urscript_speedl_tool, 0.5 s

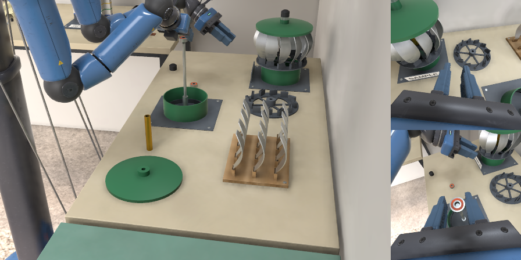R -45 482 1427, 25 62 75, 95 1 -32, 37. L 110 564 1621, 75 57 -33, -47 13 -87, 24. Base. Camera 750, -1 50 87, 100 1 0

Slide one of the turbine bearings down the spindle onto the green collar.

speedl(in_tool([0.002, 0.000, 0.000, 0.00, 0.00, 0.01]), a=5) # right
rq_move(254) # right
speedl(in_tool([0.000, 0.000, 0.000, 0.00, 0.00, 0.00]), a=5) # left
rq_move(191) # left
set_base([0.000, 0.000, 0.000])
